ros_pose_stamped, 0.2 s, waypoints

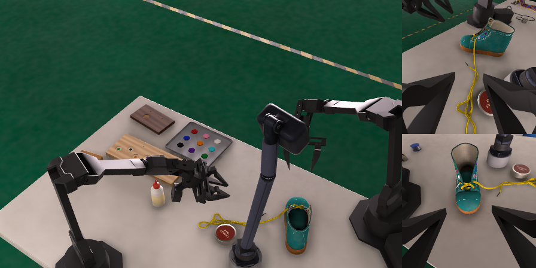R 244 -237 123, -70 24 -68, 32 95 0, 66. L 172 28 151, -4 -76 -65, -100 8 -3, 40. Camera -901 239 1413, 72 -10 -68, -17 -99 -3
right_pose: {position: {x: 0.2444, y: -0.2372, z: 0.1227}, orientation: {x: -0.151, y: -0.903, z: -0.066, w: 0.397}}
right_gripper: {position: 0.0660}
left_pose: {position: {x: 0.1719, y: 0.0277, z: 0.1508}, orientation: {x: 0.612, y: -0.670, z: 0.294, w: 0.301}}
left_gripper: {position: 0.0402}

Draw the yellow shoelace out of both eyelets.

right_pose: {position: {x: 0.2469, y: -0.2379, z: 0.1250}, orientation: {x: -0.151, y: -0.903, z: -0.066, w: 0.396}}
left_pose: {position: {x: 0.1718, y: 0.0278, z: 0.1513}, orientation: {x: 0.612, y: -0.670, z: 0.294, w: 0.301}}
left_gripper: {position: 0.0398}
